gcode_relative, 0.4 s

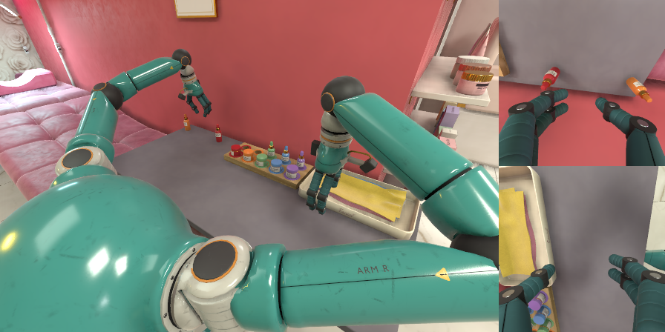R 426 -261 143, 9 -1 -100, -100 0 -9, 79, tips 0 -49 146, 12 47 146, -12 47 147. L 645 415 136, 26 2 -96, -9 100 -1, 40, tips 0 29 146, 12 -28 147, -12 -28 147. Base. Camera -10 -379 503, 65 52 -55, 61 -79 -2

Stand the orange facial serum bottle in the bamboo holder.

T2 G91 G1 X6.6 Y70.1 Z-2.1 A0.2 B0.3 C3.8 S39.4
